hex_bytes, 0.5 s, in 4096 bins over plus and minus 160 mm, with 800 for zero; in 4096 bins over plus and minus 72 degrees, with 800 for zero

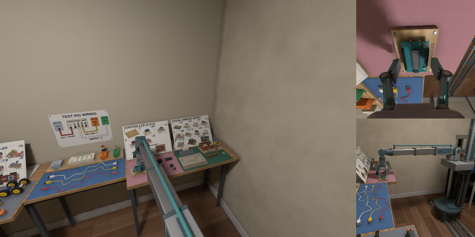R -308 773 885, -15 99 -4, 34 1 -94, 64. Base. Camera 1623, 0 38 92, 100 0 0

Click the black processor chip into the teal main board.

AED7246B87FD8316B8552800800800
